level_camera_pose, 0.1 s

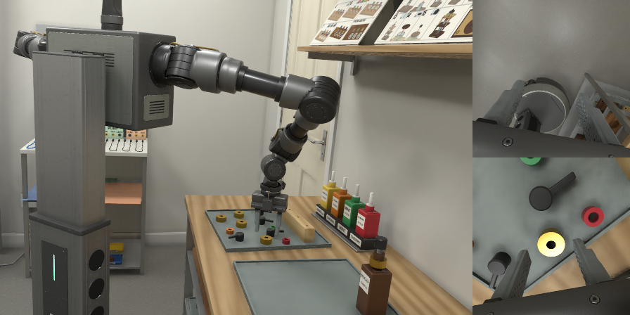R 139 543 1358, 0 100 0, 97 0 -26, 56. L -626 364 1936, 0 100 0, 96 0 28, 68. Base. Camera 598, 2 22 97, 100 -7 0
R535636590500600500597500474056 L343591734500600500596500528068 B500500500

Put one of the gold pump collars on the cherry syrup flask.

R535641590500600500597500474056 L344591734500600500596500529068
